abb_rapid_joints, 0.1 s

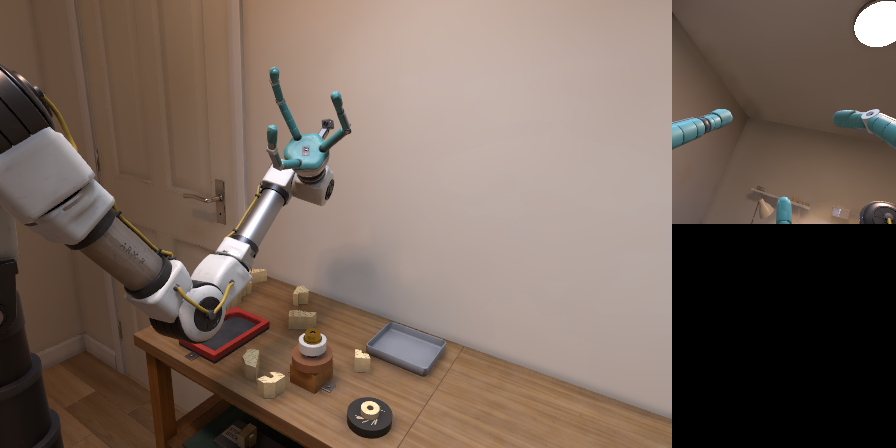R joints 30 3 -15 97 26 104 -67, 387 -313 1365, -63 -46 63, -65 75 -10, 109, tips 0 -63 200, 51 30 200, -52 30 200. Torso joints 449. Base. Camera -67 -821 1394, 70 64 -31, 68 -73 4
MoveAbsJ [30.3,2.5,-14.7,96.9,25.8,104.2,-67.2], vmax, fine, tool0;
g_MoveTo 108.7;
Set_thumb [0.0,-62.6,199.8];
Set_index [51.5,29.7,200.0];
Set_middle [-52.1,30.1,200.0];
Set_torso [448.6];
Set_base [0.0,0.0,0.0];

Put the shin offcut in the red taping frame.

MoveAbsJ [32.3,11.7,-15.0,87.1,5.1,106.6,-72.8], vmax, fine, tool0;
g_MoveTo 125.7;
Set_thumb [0.0,-69.8,199.4];
Set_index [59.9,34.3,199.7];
Set_middle [-60.5,34.6,199.7];
Set_base [0.0,0.2,0.0];
